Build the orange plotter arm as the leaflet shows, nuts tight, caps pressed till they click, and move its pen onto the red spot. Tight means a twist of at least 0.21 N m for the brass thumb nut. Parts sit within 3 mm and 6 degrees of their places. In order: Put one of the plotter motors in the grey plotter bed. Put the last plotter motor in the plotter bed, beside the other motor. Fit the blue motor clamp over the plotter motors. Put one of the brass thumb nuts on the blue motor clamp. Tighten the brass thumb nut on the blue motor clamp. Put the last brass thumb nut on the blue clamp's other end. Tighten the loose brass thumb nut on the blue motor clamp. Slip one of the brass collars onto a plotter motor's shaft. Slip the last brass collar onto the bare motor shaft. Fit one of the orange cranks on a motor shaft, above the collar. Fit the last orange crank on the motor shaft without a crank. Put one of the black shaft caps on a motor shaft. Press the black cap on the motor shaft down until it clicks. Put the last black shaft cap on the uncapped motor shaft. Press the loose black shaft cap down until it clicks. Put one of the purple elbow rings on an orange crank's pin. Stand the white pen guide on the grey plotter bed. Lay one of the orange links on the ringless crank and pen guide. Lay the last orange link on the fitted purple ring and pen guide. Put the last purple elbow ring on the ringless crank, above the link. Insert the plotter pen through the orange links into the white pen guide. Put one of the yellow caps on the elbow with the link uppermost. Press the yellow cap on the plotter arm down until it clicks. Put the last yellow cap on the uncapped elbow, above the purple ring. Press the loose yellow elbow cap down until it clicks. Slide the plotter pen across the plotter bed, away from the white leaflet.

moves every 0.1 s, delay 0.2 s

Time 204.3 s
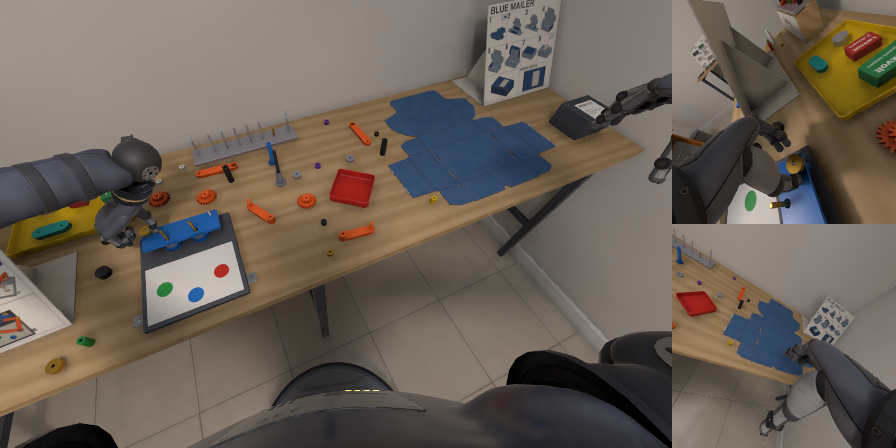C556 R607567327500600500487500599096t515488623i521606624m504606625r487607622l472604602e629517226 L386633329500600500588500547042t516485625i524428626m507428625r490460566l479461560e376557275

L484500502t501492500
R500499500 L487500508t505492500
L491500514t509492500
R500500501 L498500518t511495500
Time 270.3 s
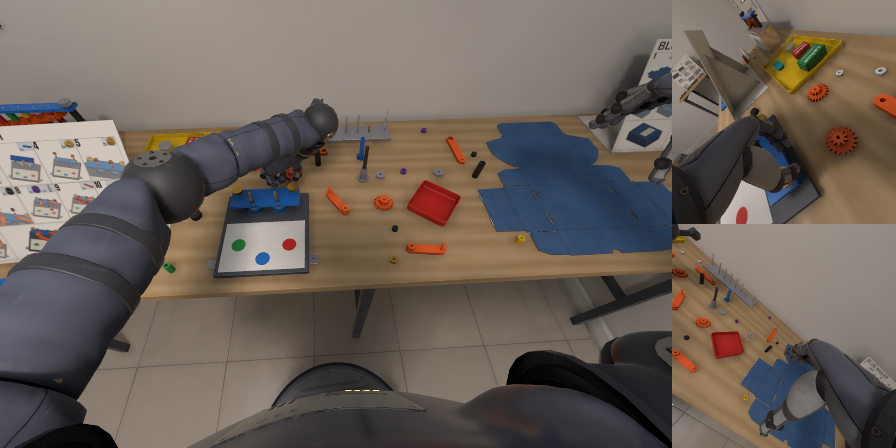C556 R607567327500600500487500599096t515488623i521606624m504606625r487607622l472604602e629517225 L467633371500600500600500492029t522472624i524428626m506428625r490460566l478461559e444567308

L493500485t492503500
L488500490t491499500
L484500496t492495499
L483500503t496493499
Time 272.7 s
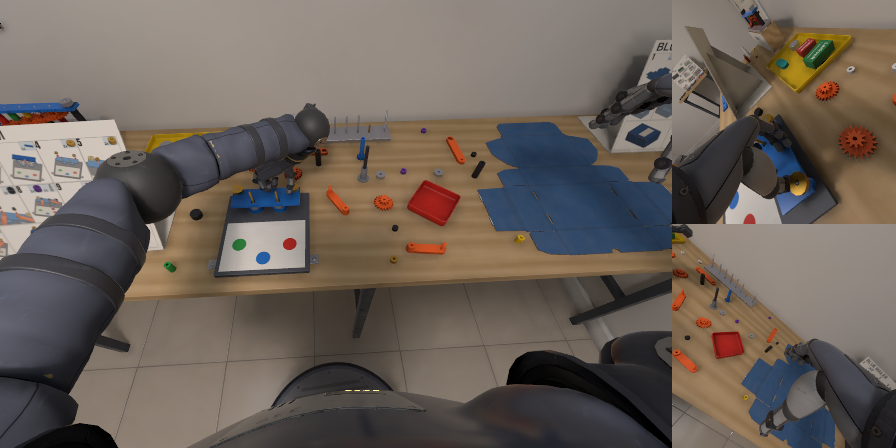C556 R607566327500600500487500599096t515488623i521606624m504606625r487607622l472604602e629517226 L462634368500600499600500491038t503481623i524428626m506428625r490460566l478461559e437567308

L518501499t510507502
L514500490t505509502
L509499487t500509502
L508500491t497507501
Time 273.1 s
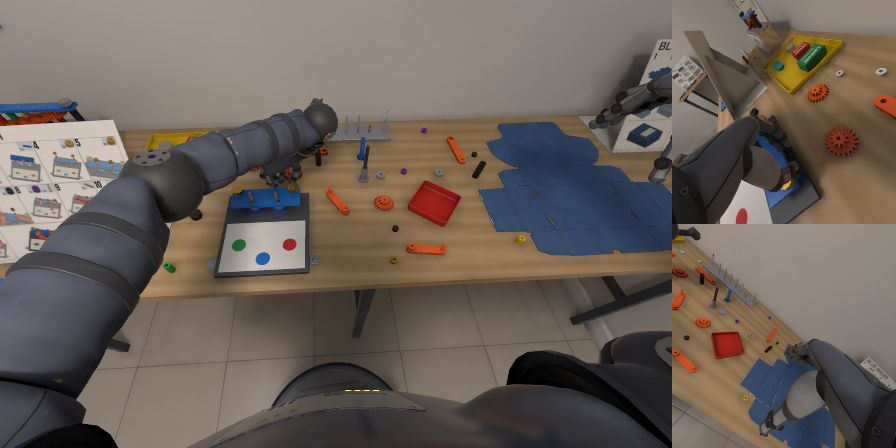C556 R607567327500600500487500599096t515488623i521606624m504606625r487607622l472604602e629517225 L467633371500600500600500492026t522470623i524428626m506428625r490460566l478461559e444567307

L509501496t495505500
L507500499t494502500
L503500500t494499500
hold
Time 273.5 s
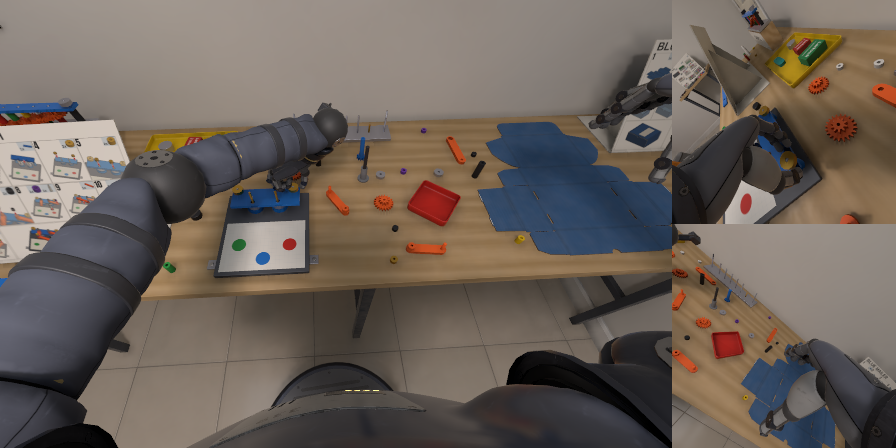C556 R607566327500600500487500599096t515488623i521606624m504606625r487607622l472604602e629517226 L472633368500600500600500492036t522479625i524428626m506428625r490460566l478461559e445567308

hold
L494500500
L489500500t499500500
L488499495e484502500
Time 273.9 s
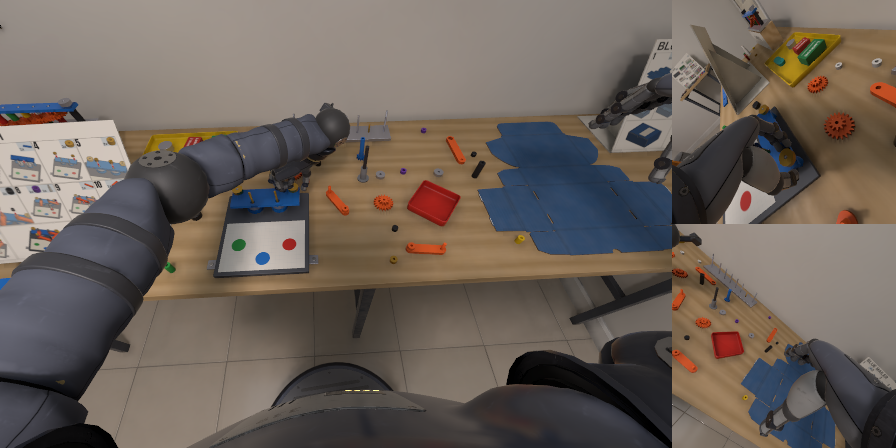C556 R607567327500600500487500599096t515488623i521606624m504606625r487607622l472604602e629517226 L472633368500600500600500492035t516479625i524428626m506428625r490460566l478461559e445567308

L489499490e481504499
L487500491t499496499
L484500496t499493499
L484500503
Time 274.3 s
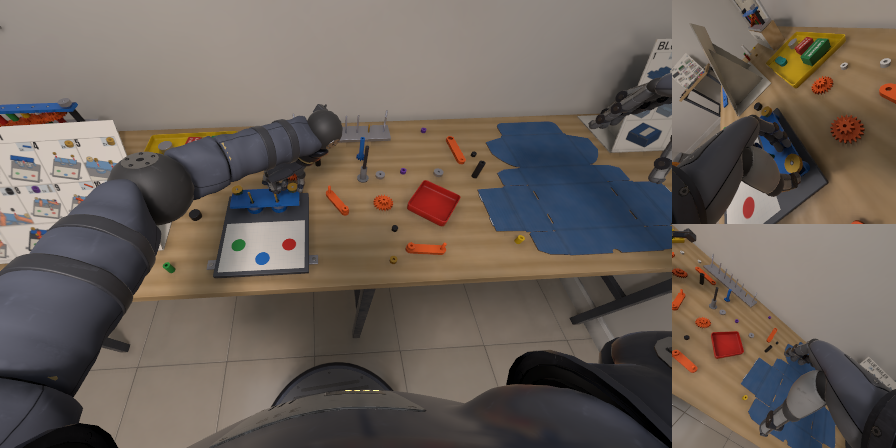C556 R607567327500600500487500599096t515488623i521606624m504606625r487607622l472604602e629517225 L468633366501600500600499492040t516483625i524428626m506428625r490460566l478461559e438568307

L486500510500499501500t502490499
L491500515t505490499
L498499517t507492499
L506499516t511496500
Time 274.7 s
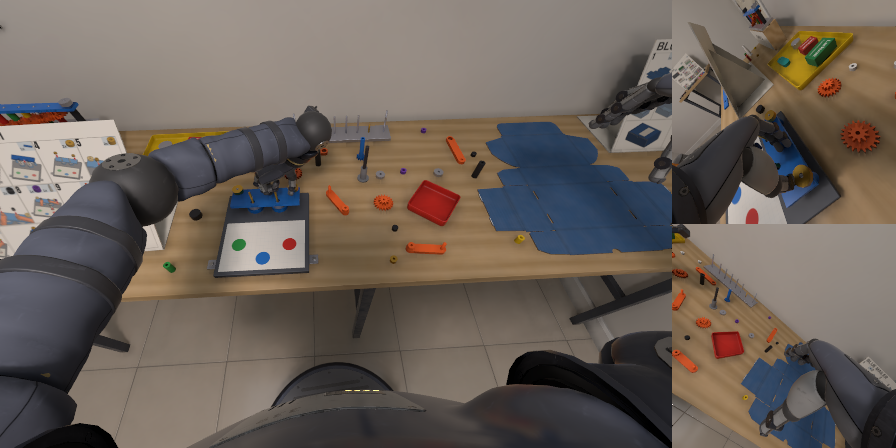C556 R607566327500600500487500599096t515488623i521606624m504606625r487607622l472604602e629517226 L462633366500600500600500492037t509480624i524428626m506428625r490460566l478461559e434568307

L513500510t508501500
L515501503t504504501
L515500496t501506501
L512500490t498508502
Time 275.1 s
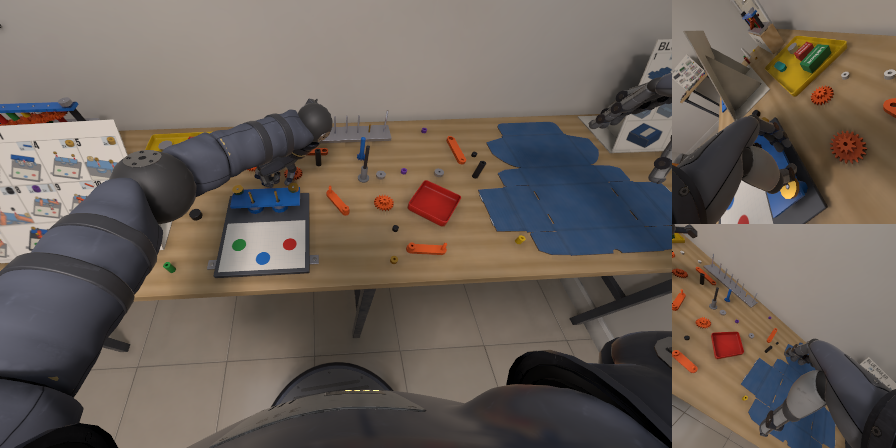C556 R607567327500600500487500599096t515488623i521606624m504606625r487607622l472604602e629517225 L464633372500600500600500493027t518470623i524428626m506428625r490460566l478461559e442567307

L509500487t496509502
L510501489t492510502
L513501493t490510501
L508499497t491504500
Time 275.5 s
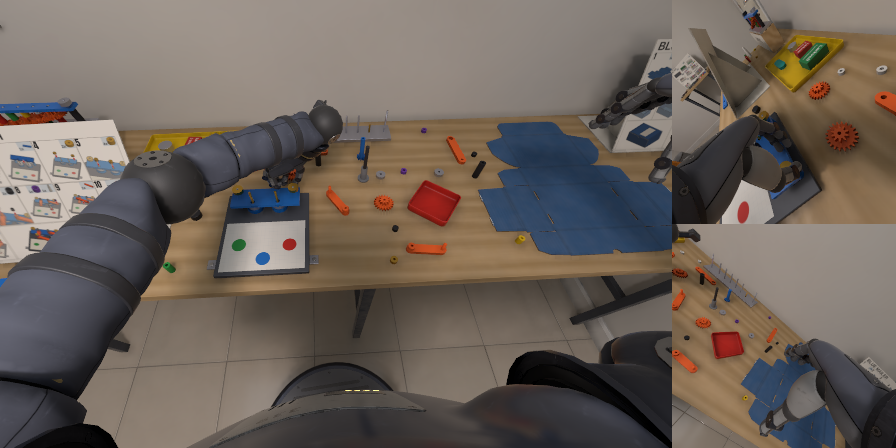C556 R607567327500600500487500599096t515488623i521606624m504606625r487607622l472604602e629517225 L469633369500600501600500493030t526473624i524428626m506428625r490460566l478461559e443568307

Lt497499499
Lt499497499
Lt501497500
Lt501498500
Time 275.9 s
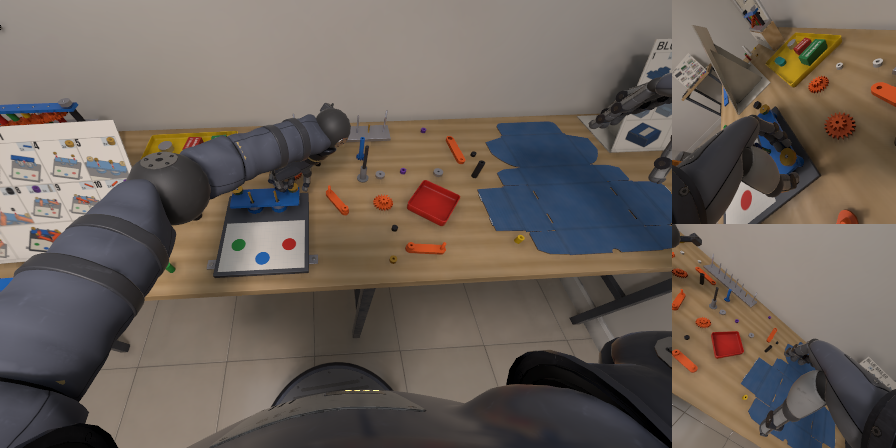C556 R607567327500600500487500599096t515488623i521606624m504606625r487607622l472604602e629517226 L472633368500600500600500493039t514482625i524428626m506428625r490460566l478461559e445568308

hold
Li500503499m500501500
Lt500496500i500507499m500505500
Lt500496500i500506500
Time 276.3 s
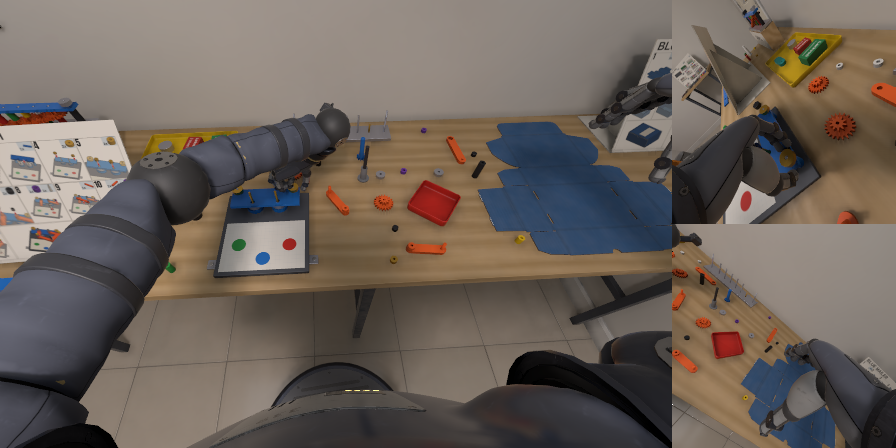C556 R607567327500600500487500599096t515488623i521606624m504606625r487607622l472604602e629517226 L472633368500600500600500493035t515478624i524428626m506428625r490460566l478461559e445568308

Lt500496500m500505500
Lt500496500i500504500m500505500
Li500503500m500505500
Lt500496500i500501500m500499500
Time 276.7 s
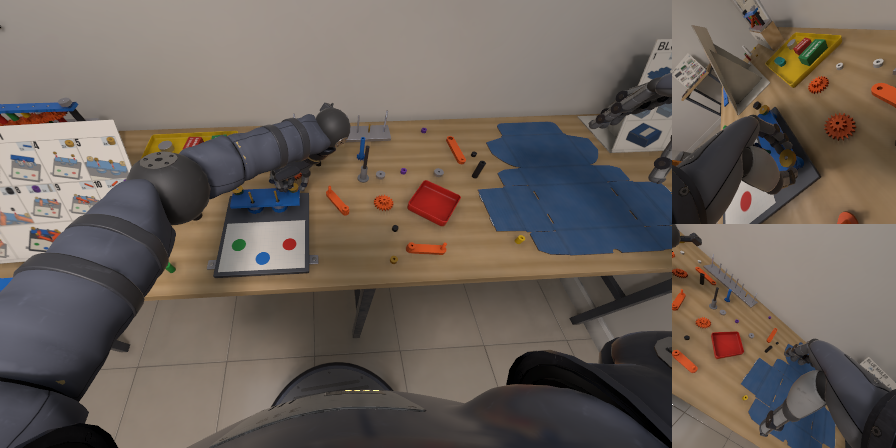C556 R607566327500600500487500599096t515488623i521606624m504606625r487607622l472604602e629517225 L472633368500600500600500493026t515475624i524434626m506433625r490460566l478461559e445568307

Lt501490498i499506499m500505498
Lt502474491i498514495m499513494r500500498l500500498
Lt504462482i496522491m499521490r500500497l501500497
Lt504461481i496522491m499521490
Lt503469486i497517493m499517492r500500497l501499497
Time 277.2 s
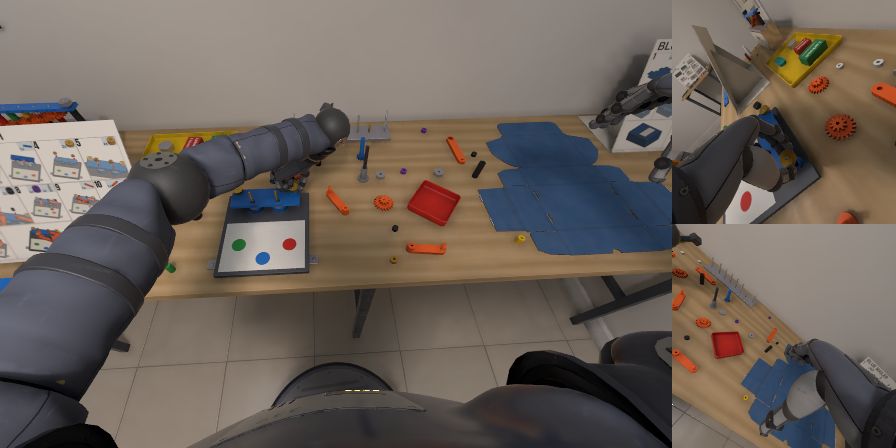C556 R607567327500600500487500599096t515488623i521606624m504606625r487607622l472604602e629517225 L472633368500600500600500493020t516470624i524436625m506435625r490460565l478461558e445568307

Lt502472488i499516494m498516493r500500497
Ll500500498
Lt503470487i498517494m499517493r500500497l500500498
L500500499500501500500t502473490i497515495m500515494l500500498
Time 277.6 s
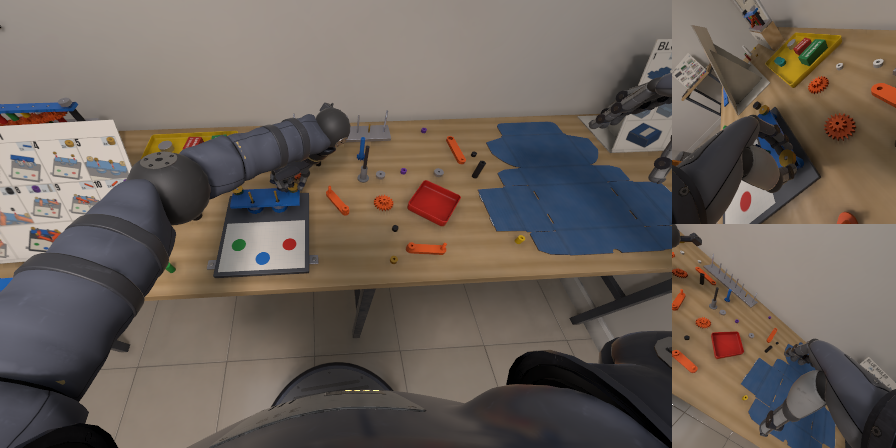C556 R607567327500600500487500599096t515488623i521606624m504606625r487607622l472604602e629517225 L472633368500600500600500493019t516470624i524436625m506435625r490460561l479460555e445568307

L500500499500513500500t502473489r500499497l500499498
L500500500500529500500t502470487i496516494m499517492l500499498
L499500499500538499500t502468486i496518494m499518492
L499500499500540499500t500473490i497515495m499515494r499499499l500499499
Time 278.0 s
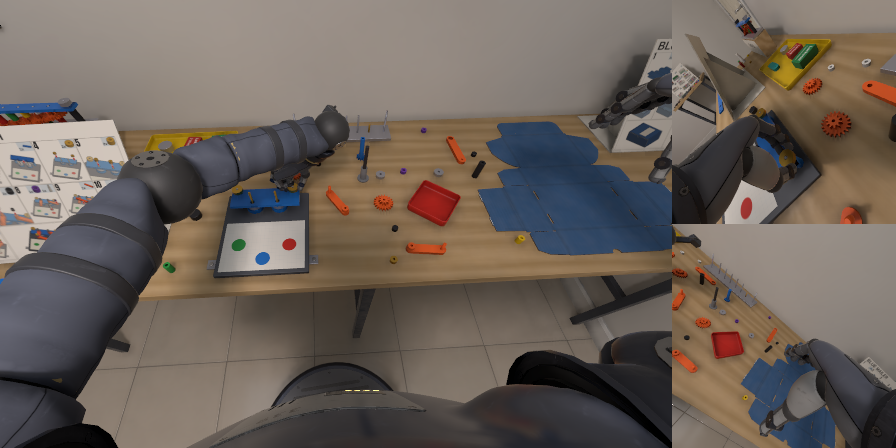C556 R607567327500600500487500599096t515488623i521606624m504606625r487607622l472604602e629517225 L472633368499600500599501484019t517470624i525437625m507435625r490459558l479460553e442567308

L500500499500528500500t498470487i497517494m500516493l500499499
L500500499500512500500t497466484i497519492m500516492r499499499
Lt498462481i497522491m500517491r500498499
hold
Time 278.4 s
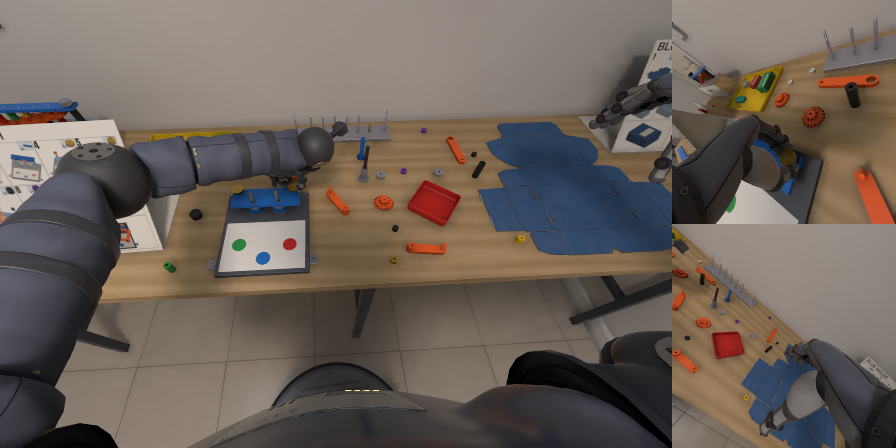C556 R607566327500600500487500599096t515488623i521606624m504606625r487607622l472604602e629517226 L472633368500600500578500437018t520470624i524436625m505438624r490458557l478458551e428564307

hold
L500500500500512500500t498463481m501518491e489502497
L499500501500529500500
L499499500500526500500
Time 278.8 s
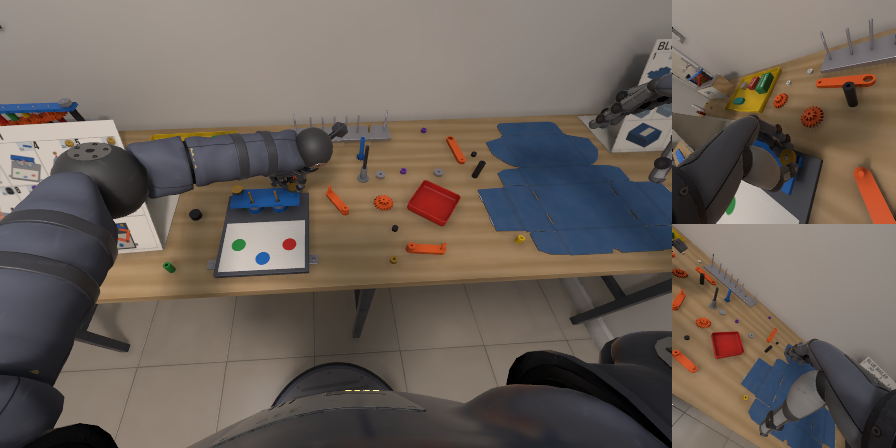C556 R607567327500600500487500599096t515488623i521606624m504606625r487607622l472604602e629517226 L472634367500600500575500433016t519469623i527437625m504437624r490457556l478458551e427564307

L499499500500512500500t496464482i493519492
hold
hold
L498500500500517500500
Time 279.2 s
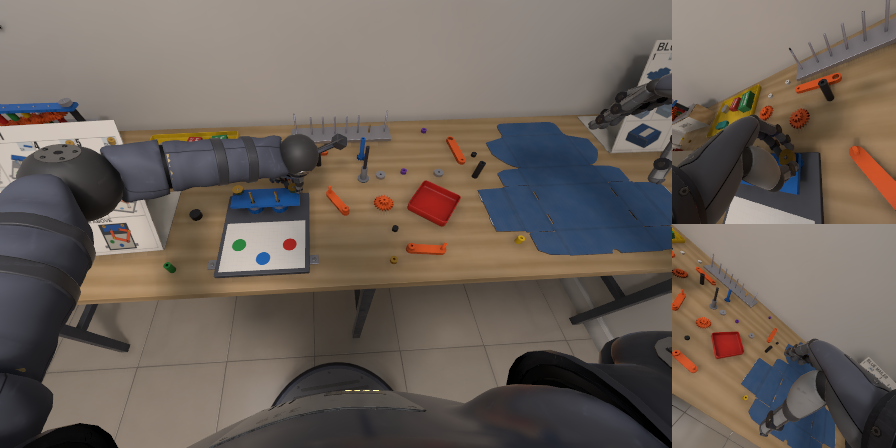C556 R607567327500600500487500599096t515488623i521606624m504606625r487607622l472604602e629517225 L472634367500600500552500415016t520468623i525438625m504437624r490457556l478458551e419563305

L498500499500532499500t495464481i497521491m501520490
L497500498500523500500
L496499498500508500500t493465482i498518492
L496499499
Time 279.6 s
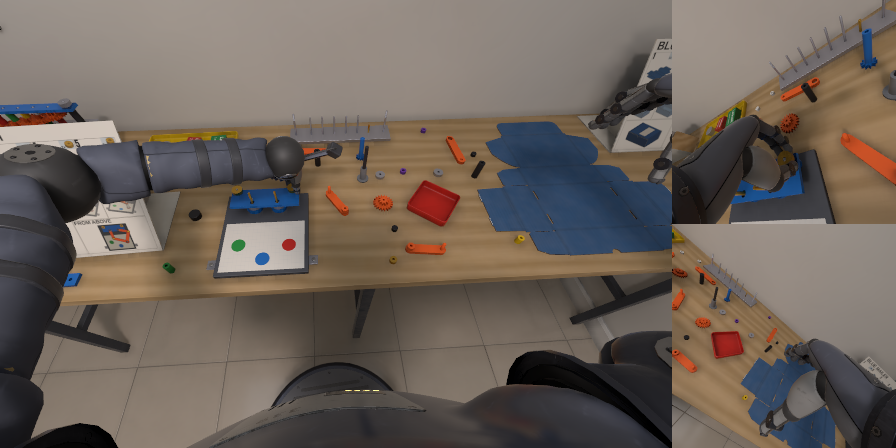C556 R607567327500600500487500599096t515488623i521606624m504606625r487607622l472604602e628517225 L472634368500600500531500405015t520468623i523439625m504436625r490457556l478458551e413561303

Lt491467483i495514494m502523489
L496499499500501500500
L495499499500510500500
L494499499500518500500t491467483i497515493m503524487
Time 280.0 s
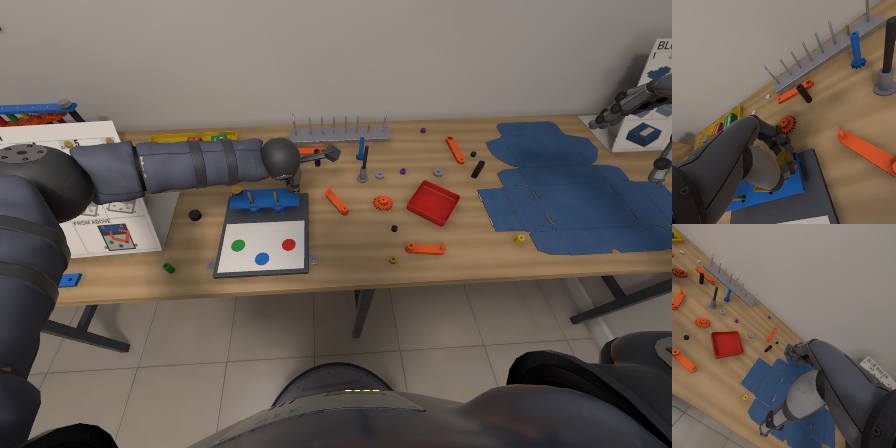C556 R607567327500600500487500599096t515488623i521606624m504606625r487607622l472604602e628517225 L472634367500600500523500403013t520466622i524441624m502436625r490457556l478458551e411561302

L494499499500513500500
hold
L494499500499501500500
Lt491468483i498512495m500524488
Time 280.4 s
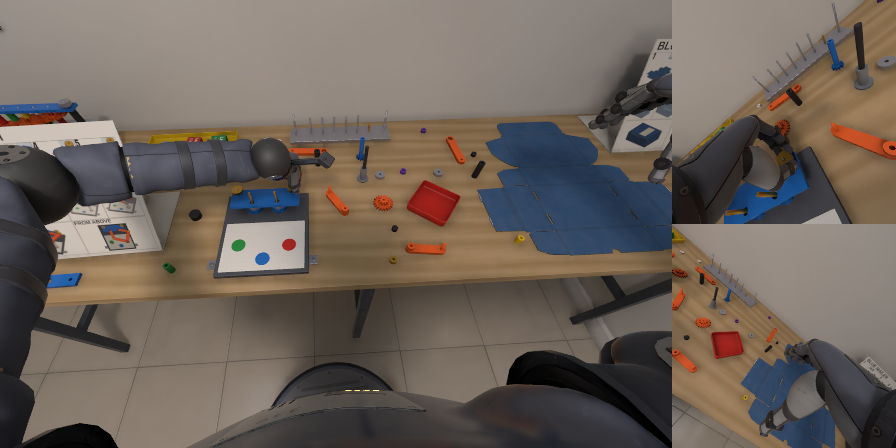C556 R607567327500600500487500599096t515488623i521606624m504606625r487607622l472604602e629517225 L473634367501600501505501400012t519466622i523442623m504435625r490457556l478458551e408560301

hold
Lt497476490i499508497m500519491
Lt497491497i500502499m502507497
Lt501501500i500499500m502500500
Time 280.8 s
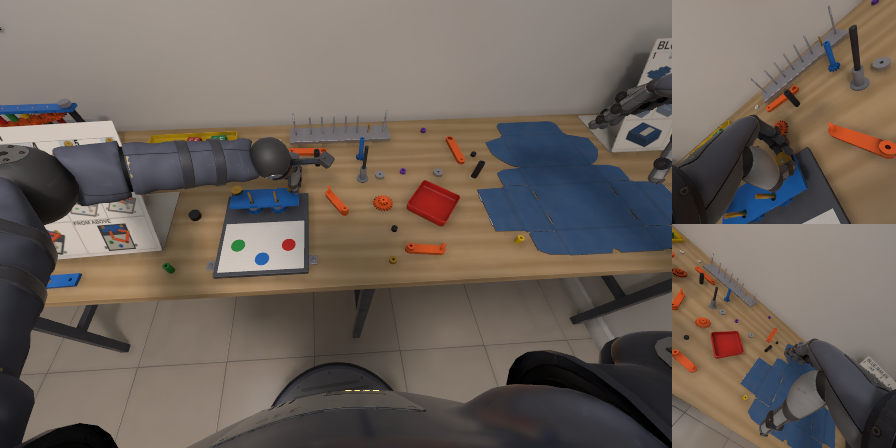C556 R607567327499600500487500599096t515488623i521606624m504606625r487607622l472604602e628517225 L473634367501600500503500400011t517466622i523444623m503435625r490457556l478458551e408560301

Lt499502500i500498500m501498500
L493500500t499503500i499498500m500498500
Lt498504500i499497500m500497500
Lt497509501i500491501m501494500r500502504l500502504
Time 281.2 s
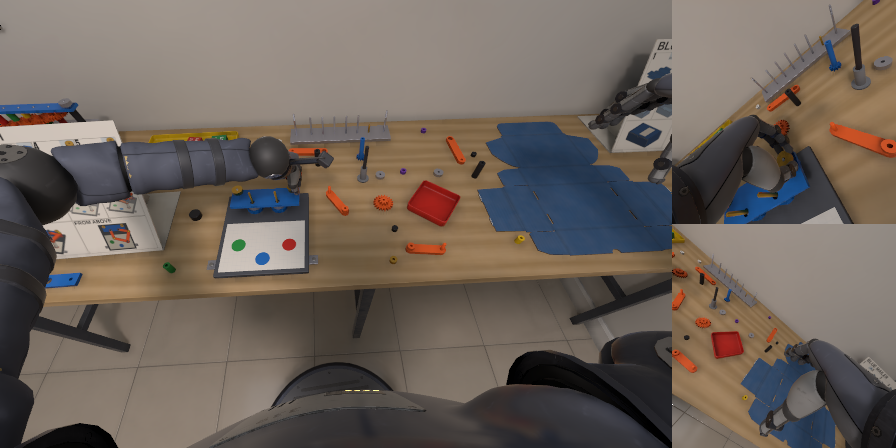C556 R607567327500600500487500599096t515488623i521606624m504606625r487607622l472604602e628517225 L473633367501600500504500400017t520468623i524440624m505432626r490457556l478458551e408560301

Lt495510501i499489501m501495499r500501503l500501503
Li499489501m501499499r500502507l501502506
Lt498502501i500496501r500501504l500500503
R501500499 Li501500500r500500504l500500503
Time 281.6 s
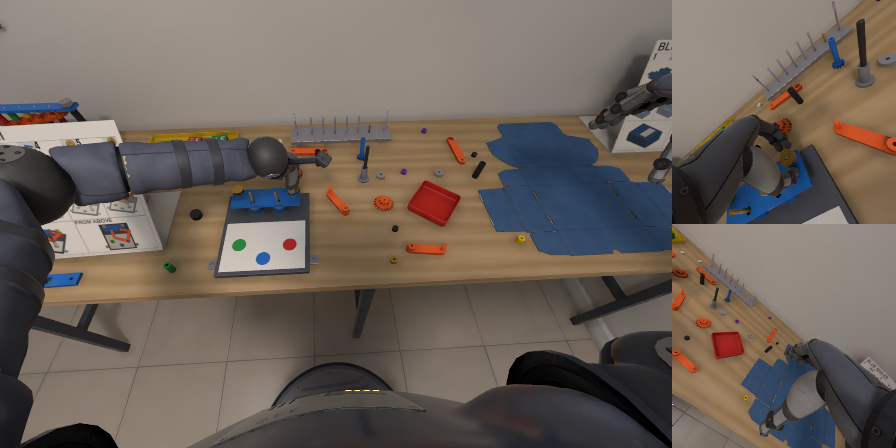C556 R607567327500600500487500599096t515488623i521606624m504606625r487607622l472604602e629517225 L472634367500600500504500400035t516478624i523429625m506426625r490458559l478459554e408560301

L501500500r500500502l500500502
Lr500500502
R499500501 L499500500i500501500
Lr500500502l501500501
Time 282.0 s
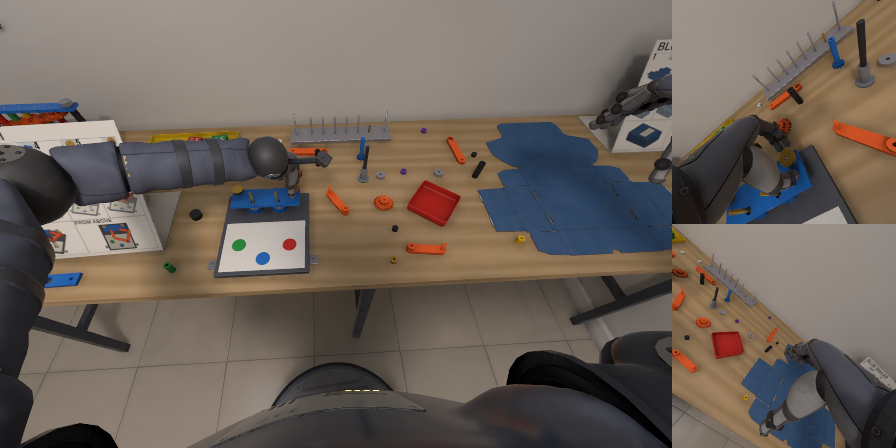C556 R607567327500600500487500599096t515488623i521606624m504606625r487607622l472604602e629517225 L472634367500600500505500400036t515478625i524428625m506428625r490459564l478460558e408560301

Lr500501501
Lr500501501
Ll500501501
hold
L500499500500497500500
L500498500500493500500
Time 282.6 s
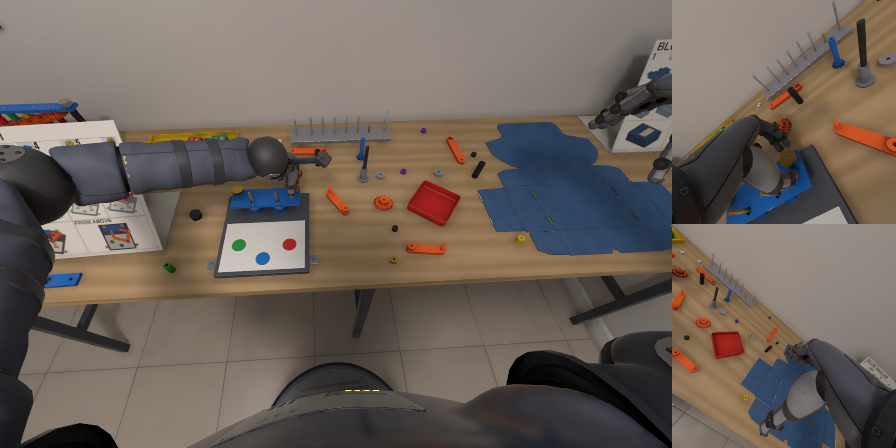C556 R607567327500600500487500599096t515488623i521606624m504606625r487607622l472604602e629517226 L472634368500600500505500400035t515478625i524429625m506428625r490460566l479460559e408560301

L500495500500486500500
L500490500500477501500
L501487500500472501500
L501485500500471500500
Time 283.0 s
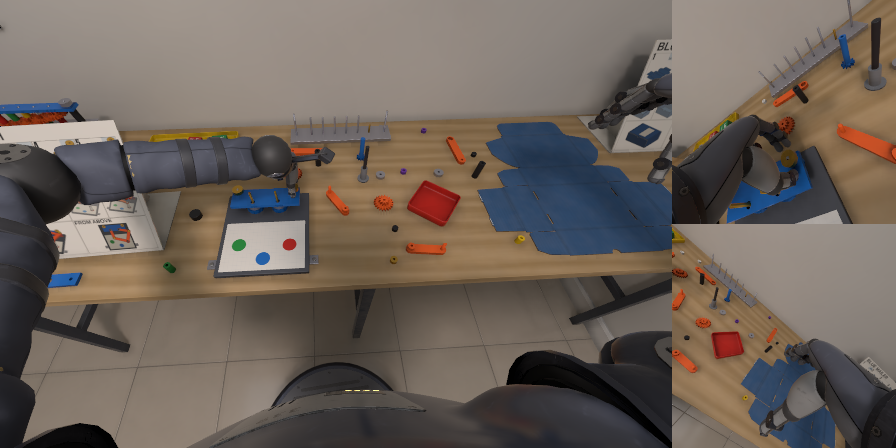C556 R607567327500600500487500599096t515488623i521606624m504606625r487607622l472604602e629517226 L471633368500600500513500401035t515478625i524429625m506428625r490460566l479461560e410560302

L500486500500475500500
L500490500500482501500
L500494499500490501500
L500497500500496500500
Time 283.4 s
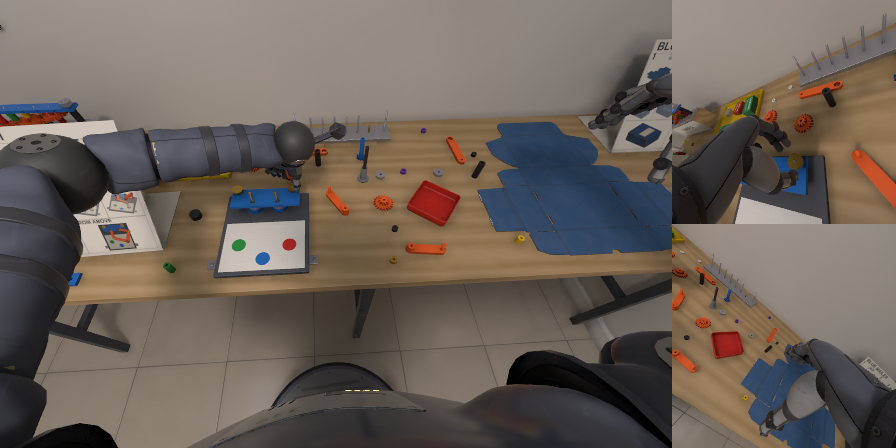C556 R607567327500600500487500599096t515488623i521606624m504606625r487607622l472604602e629517226 L472627368500600500551500414035t515478625i524429625m506428625r490460566l479461560e418559305

hold
hold
hold
hold
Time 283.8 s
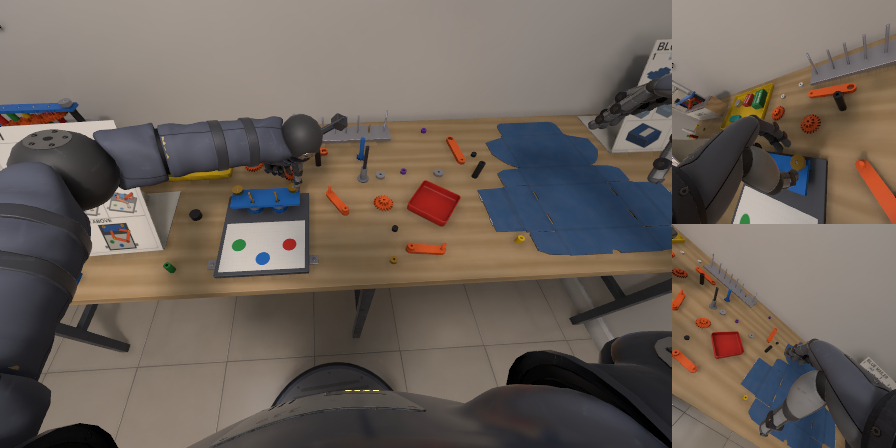C556 R607567327500600500487500599096t515488623i521606624m504606625r487607622l472604602e629517226 L472625368500600500563500422035t515478625i524429625m506428625r490460566l479461560e420558306

L504498496500503500500t500496499
L510496492500508500500t501491498i499503499m500503499r500500499l500500499
L520495485500516500500t500496499i500501500m500501500r499500500
L531496477500523500500t501492499i500503500m500504500r500500498l500499498
L538497472500528500500t501489498i500506500m500506499r500500497l501499497
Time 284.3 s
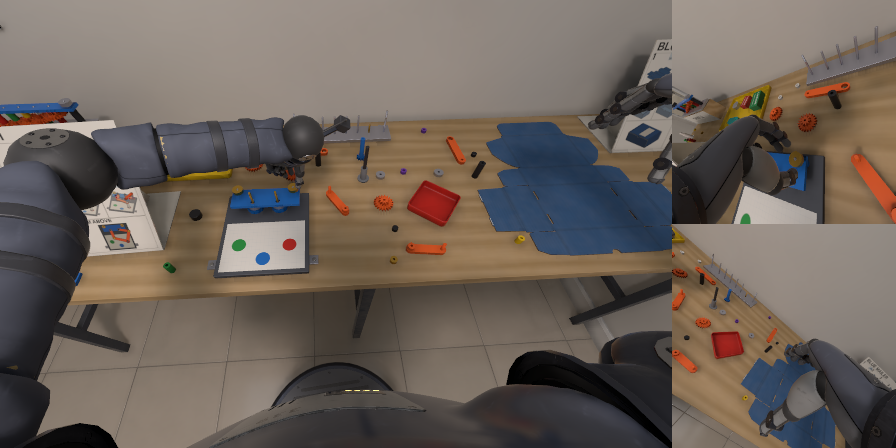C556 R607567327500600500487500599096t515488623i521606624m504606625r487607622l472604602e629517226 L473625366500600500560500420033t515476624i524429625m506428625r490460566l479461560e420558306

L541498469500531500500t499505501i500499501m500500501r500500501l501500501
L542499469500532500500r500500502
L542500469499532500500l500500502
L542501469499532500500i500499500l500500501
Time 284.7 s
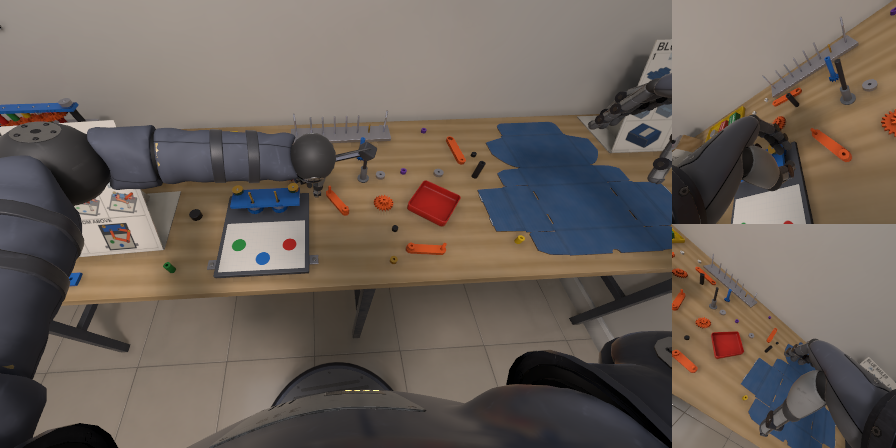C556 R607567327500600500487500599096t515488623i521606624m504606625r487607622l472604602e629517226 L490623354499600501520501402018t516466623i524433625m506433624r490460564l479460557e419555306

L542502469500532499500
L543505468500532499500
L542510469500532500500
L542514469499532500500
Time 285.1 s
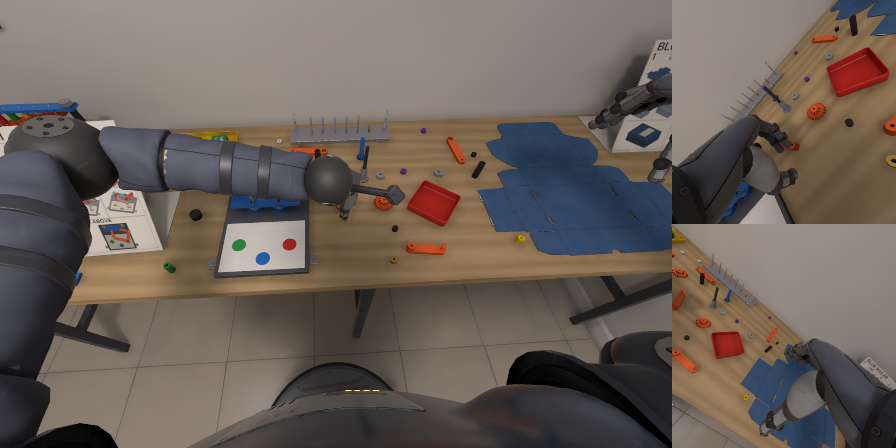C556 R607567327500600500487500599096t515488623i521606624m504606625r487607622l472604602e629517226 L509623340499600500471500404031t514476624i524430626m506430626r490460566l479461560e423555307

L540516470499531499500
L534516475500526499500
L526515481500520499500
L515511489500512499500
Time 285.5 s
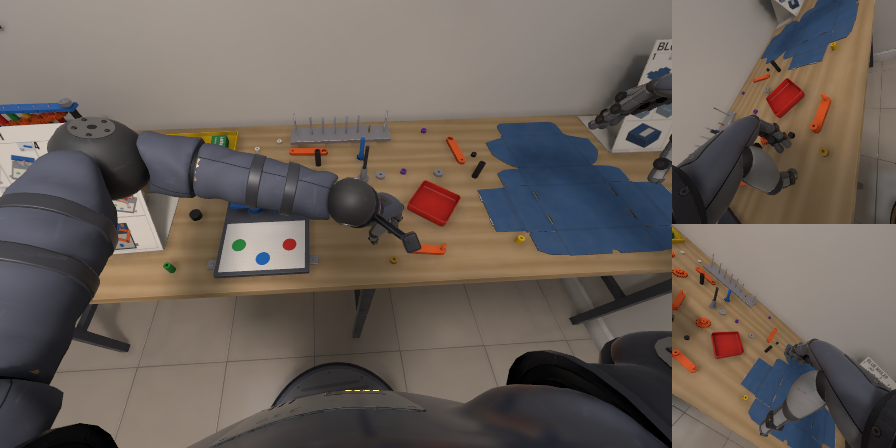C556 R607567327500600500487500599096t515488623i521606624m504606625r487607622l472604602e629517226 L525628328499600500433499426031t514476624i524430626m506430626r490460566l479461560e432556309

L506507495
L501503499500501500500
hold
hold
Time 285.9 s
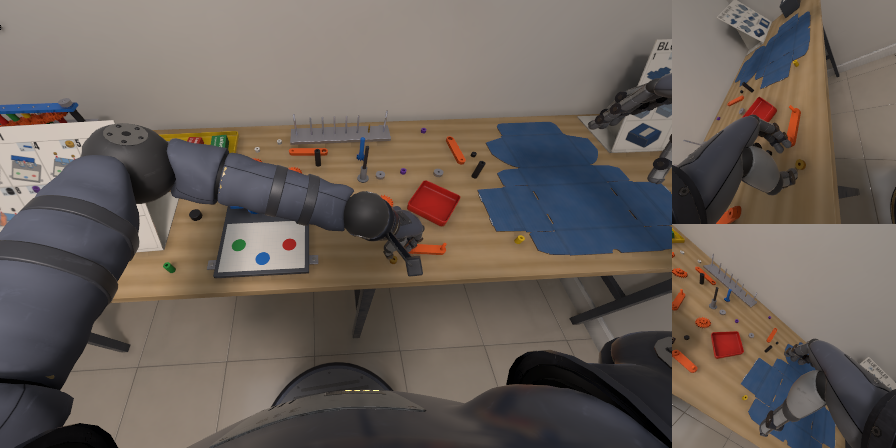C556 R607567327500600500487500599096t515488623i521606624m504606625r487607622l472604602e629517226 L535634321500600501416500445031t514476624i524430626m506430626r490460566l479461560e438559309

hold
hold
L499504500
L499509501499500499500
L499515502
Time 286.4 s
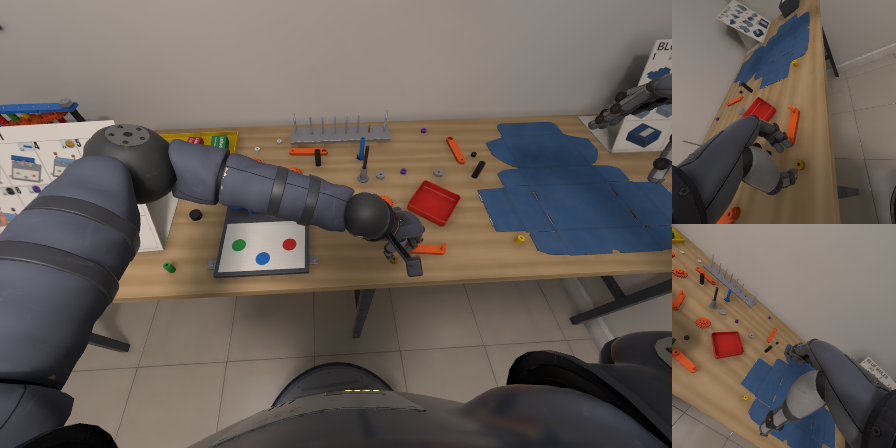C556 R607567327500600500487500599096t515488623i521606624m504606625r487607622l472604602e629517226 L535634321500600501416500446031t514476624i524430626m506430626r490460566l479461560e438559309

L499520502
L499521500
L499517500
L500511500
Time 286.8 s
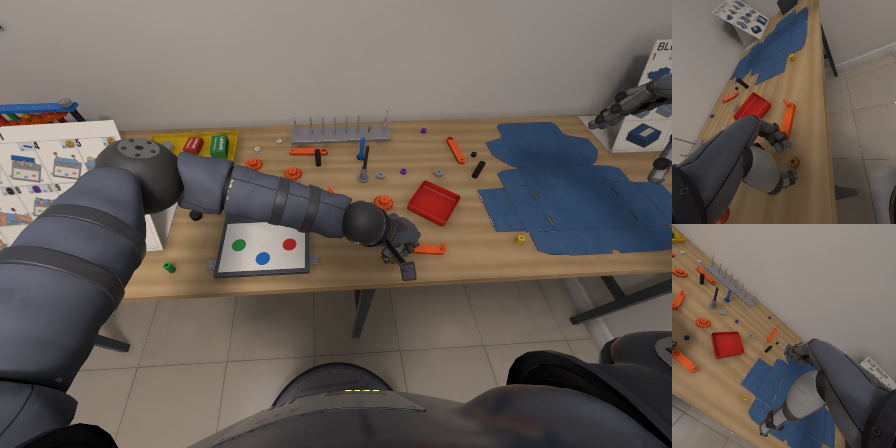C556 R607567327500600500487500599096t515488623i521606624m504606625r487607622l472604602e629517226 L535642321500600500416500446031t514476624i524430626m506430626r490460566l479461560e439563308

L500505500
Lt501500500m500499500
R500500500
L500503500
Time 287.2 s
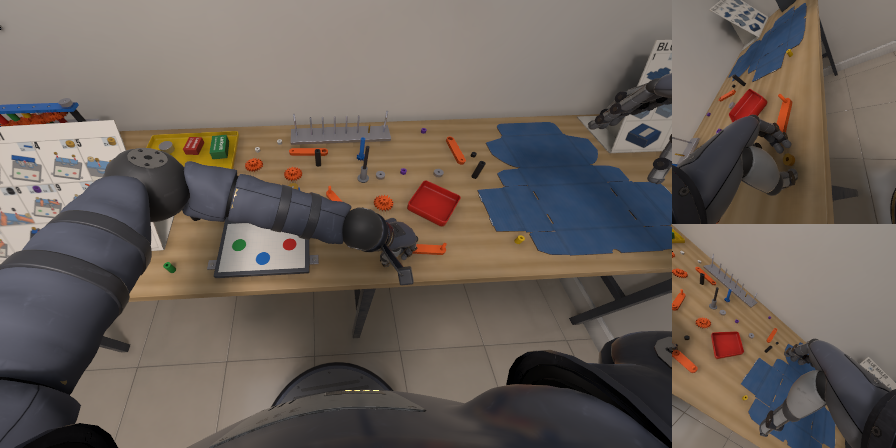C556 R607567328500600500487500599096t515488623i521606624m504606625r487607622l472604602e629517226 L535645322500600500416500446032t514477624i524430626m506430625r490460566l479461560e439566308

hold
Lt501496500i500504500m500504500
L499502499t501495500i500505500m500505500
L499500499i500506500m500505500
L500500500t501495500i500506500m500505500
Lt500495500i500506500m500505500
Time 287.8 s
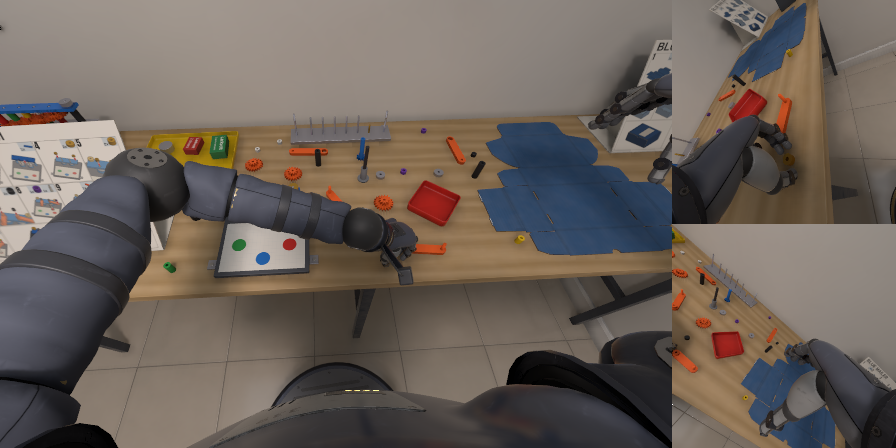C556 R607567327500600500487500599096t515488623i521606624m504606625r487607622l472604602e629517226 L535645321500600500416500446027t514475624i524434626m506434625r490460566l479461560e439566308

Lt500496500i500506500m500505500
Lt500496500i500506500m500505500
Lt500496500i500506500m500505500
Lt500495500i500506500m500505500
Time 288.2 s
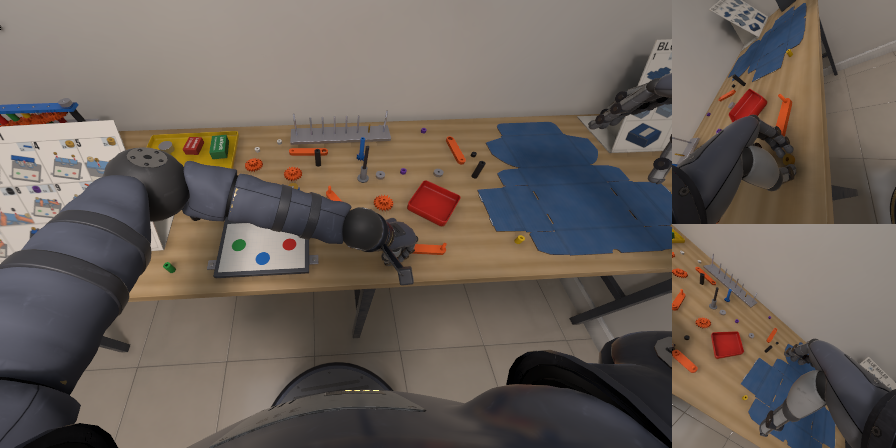C556 R607567327500600500487500599096t515488623i521606624m504606625r487607622l472604602e629517226 L535645321500600500416500446015t515470624i524441626m506440625r490460566l479461560e439566308

Lt500499500m500501500
Lt501493498i499504498m500503498r500500499l500500499
L499499500t501488496i498505497m500505497r500500497l500500497
L496493501500499500500t502484495i498506497m500506497l501500497
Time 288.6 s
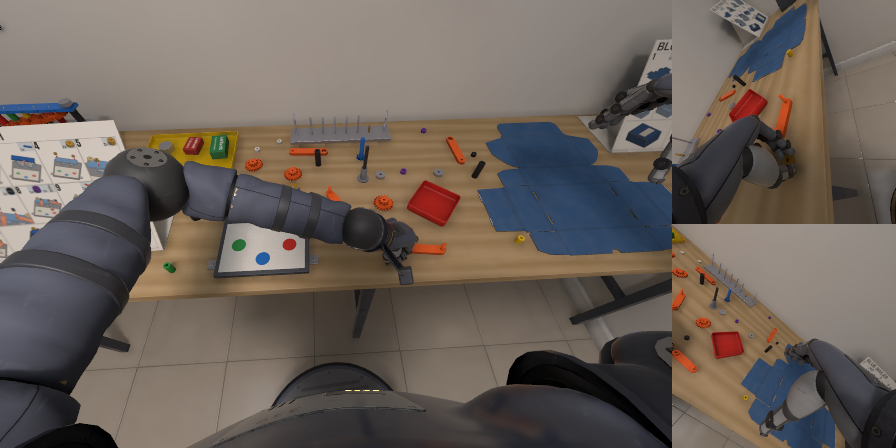C556 R607567327500600500487500599096t515488623i521606624m504606625r487607622l472604602e629517226 L535645321501600500416500446011t515469625i524444627m506442626r490460566l479461560e439566308

L491486504500498500500i498507497r500500497
L481475508500497500500r500500497l501499498
L471465512500495500500l501500498
L464459515500494500500r500500497l500500498
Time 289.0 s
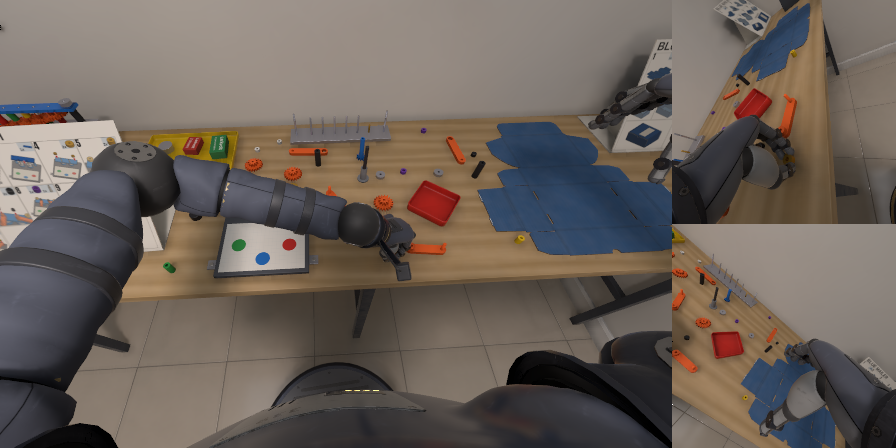C556 R607567327500600500487500599096t515488623i521606624m504606625r487607622l472604602e629517226 L532641322500600500417500444009t515467624i524444626m506443625r490460563l479461557e437564308

L459459517499493500500r500500497l500500498
L456464518499493500500
L454472519500492501500r500499497l500499498
L450483521500491501500
